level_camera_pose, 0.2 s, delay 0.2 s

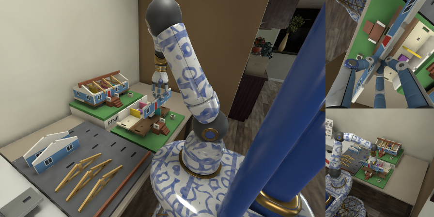R 2 369 734, -2 100 -9, -88 3 47, 2, tips 0 -13 146, 4 4 146, -6 4 144. Base. Camera 558, 3 51 86, 100 -7 0
R500592434498600491412503547002t500500500i500500500m500500500 B500500500

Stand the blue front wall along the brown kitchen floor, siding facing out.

R502610434499600491412504547026t500526483i472482472m527484476
